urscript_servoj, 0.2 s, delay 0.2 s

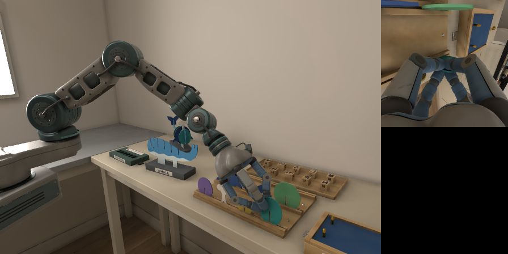R joints 21 51 51 87 29 4 75, 235 -659 52, -30 -65 -70, -85 -15 51, 2, tips 0 -11 156, 11 0 157, 0 11 156, -11 0 156. Torso joints 576. Base. Camera -316 -695 383, 91 35 -24, 35 -94 -6
servoj([0.3722, 0.8866, 0.8931, 1.5164, 0.5123, 0.0757, 1.3163])
rq_move(251)
set_thumb([0.000, -0.011, 0.156])
set_index([0.011, 0.000, 0.157])
set_middle([0.000, 0.011, 0.156])
set_ring([-0.011, 0.000, 0.156])
set_torso([0.576])
set_base([0.000, 0.000, 0.0000])

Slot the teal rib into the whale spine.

servoj([0.3484, 0.9229, 0.7643, 1.5856, 0.4785, 0.1077, 1.2516])
rq_move(255)
set_thumb([0.000, 0.014, 0.139])
set_index([-0.027, 0.000, 0.126])
set_middle([0.000, -0.027, 0.126])
set_ring([0.024, 0.000, 0.127])
set_base([0.000, 0.000, -0.0004])
